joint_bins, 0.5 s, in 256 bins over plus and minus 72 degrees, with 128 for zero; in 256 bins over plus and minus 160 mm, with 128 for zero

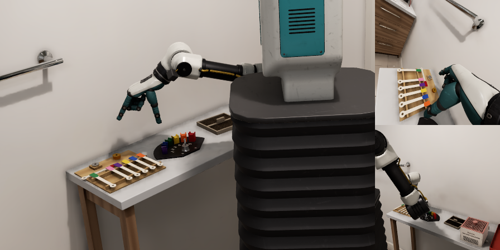R joints -8 28 119 23 -60 9, 438 -310 163, 18 4 -98, 98 10 19, 72, tips 15 -12 123, 15 106 124, 6 43 74, -10 40 66, -21 39 60. Torso joints 445. Base. Camera 81 1389 840, 12 -92 -38, -99 -9 -9

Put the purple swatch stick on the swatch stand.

122 132 121 126 124 134 190 128 128 128 128 128 128 128 128 128 128 128 128 128 128 128 128 128 128 128
